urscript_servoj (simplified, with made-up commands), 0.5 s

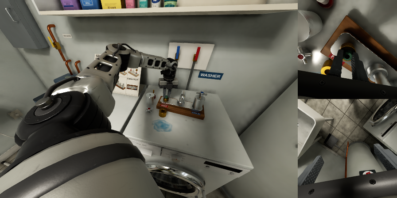R joints -12 133 39 94 -45 104 -151, 358 -310 420, 0 0 -100, 0 100 0, 110. L joints 101 58 -119 69 -77 75 68, 500 444 83, 0 0 -100, 86 -50 0, 19. Torso joints 438. Base. Head 55 38. Camera 90 70 474, 46 64 -61, 82 -58 0
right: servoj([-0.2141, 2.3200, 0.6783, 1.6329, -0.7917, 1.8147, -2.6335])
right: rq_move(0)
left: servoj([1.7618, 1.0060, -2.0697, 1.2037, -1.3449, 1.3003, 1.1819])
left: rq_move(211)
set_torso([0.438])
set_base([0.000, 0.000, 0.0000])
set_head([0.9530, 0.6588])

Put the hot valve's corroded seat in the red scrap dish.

left: servoj([1.8550, 1.1624, -2.0714, 1.3674, -1.4072, 1.3651, 1.2009])
left: rq_move(255)
set_base([0.000, 0.000, -0.0003])
